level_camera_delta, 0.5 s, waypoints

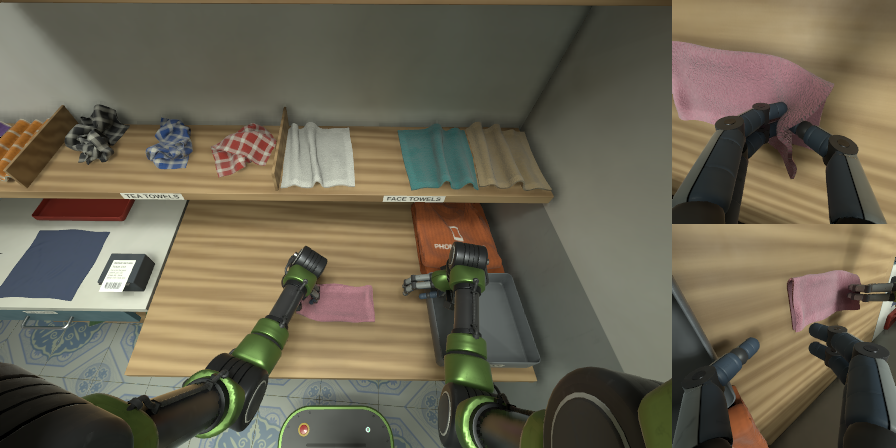R 238 875 370, -61 79 4, -79 -61 6, 55, tips 0 -36 145, 12 35 147, -12 35 147. L -86 953 382, 24 97 -1, -97 24 1, 0, tips 0 7 143, 12 -5 145, -12 -5 146. Base. Head 0 54. Camera 1002, 0 81 58, 100 0 0

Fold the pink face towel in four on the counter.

R500500500500500500501t500500500i500500500m500500500 L488522500501500510500t500472482i500524486m500525485 B500500500 E500500
